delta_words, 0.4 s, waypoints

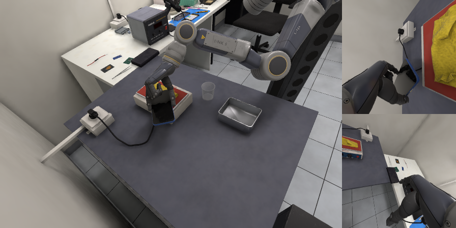R 47 311 962, 0 100 0, -99 0 -10, 96, tips 15 -12 123, 21 106 124, 4 106 125, -13 107 122, -28 104 102. L -91 434 416, 7 80 -60, 99 2 14, 46, tips 14 -5 126, 16 -87 127, 6 -45 63, -10 -43 56, -22 -42 51. Camera 570, -10 76 64, 99 13 0

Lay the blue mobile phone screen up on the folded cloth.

R right 0 tipaway 0 L left 8 up 2 away 81 ccw 25 close 15t501480499i501519499m500500500r500500500l500500500
